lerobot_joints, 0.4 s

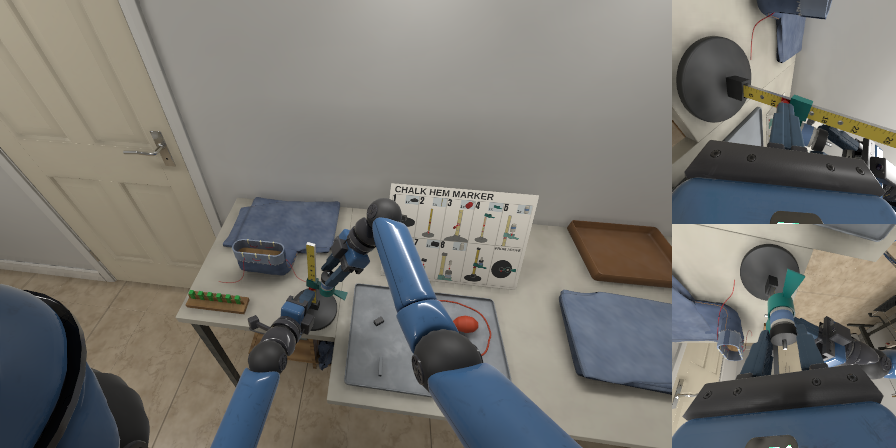R joints -29 45 52 34 -97 -89, 547 180 995, -28 48 -84, -85 -52 -1, 36. L joints 4 -21 109 16 -20 -108, 511 228 929, 93 -2 -35, 35 -3 93, 0. Torso joints 745. Base. Camera 106 24 1671, 66 21 -72, 30 -95 0
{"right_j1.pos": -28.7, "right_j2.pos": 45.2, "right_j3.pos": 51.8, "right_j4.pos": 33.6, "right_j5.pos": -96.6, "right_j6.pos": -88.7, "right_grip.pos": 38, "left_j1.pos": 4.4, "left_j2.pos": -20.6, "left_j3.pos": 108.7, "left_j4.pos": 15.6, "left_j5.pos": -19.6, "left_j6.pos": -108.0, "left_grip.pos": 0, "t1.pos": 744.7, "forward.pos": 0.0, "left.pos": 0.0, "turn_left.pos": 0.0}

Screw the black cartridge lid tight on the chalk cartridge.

{"right_j1.pos": -31.6, "right_j2.pos": 30.0, "right_j3.pos": 78.7, "right_j4.pos": 25.4, "right_j5.pos": -86.8, "right_j6.pos": -45.5, "right_grip.pos": 29, "left_j1.pos": 4.5, "left_j2.pos": -20.6, "left_j3.pos": 108.6, "left_j4.pos": 15.7, "left_j5.pos": -19.6, "left_j6.pos": -108.2, "left_grip.pos": 0, "t1.pos": 744.6, "forward.pos": -0.2, "left.pos": 0.0, "turn_left.pos": 0.0}
